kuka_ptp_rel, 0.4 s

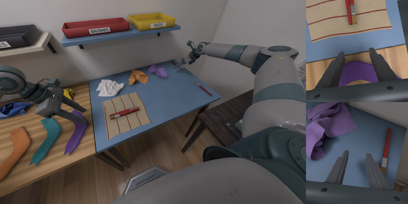R joints 94 63 -107 72 108 -37 -19, 791 -534 65, 63 22 -75, 34 -94 0, 40. L joints 85 53 -80 120 98 -78 -24, 519 183 100, 0 -34 -94, -100 0 0, 59. Torso joints 588. Base. Head -23 49. Camera 127 -31 529, 60 -25 -76, -38 -92 0

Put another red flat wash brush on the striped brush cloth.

R: PTP_REL {A1 -5.10, A2 -6.40, A3 3.96, A4 -15.39, A5 5.04, A6 1.04, A7 -4.95}
L: PTP_REL {A1 -0.05, A2 0.03, A3 -0.02, A4 0.07, A5 -0.07, A6 0.06, A7 0.02}
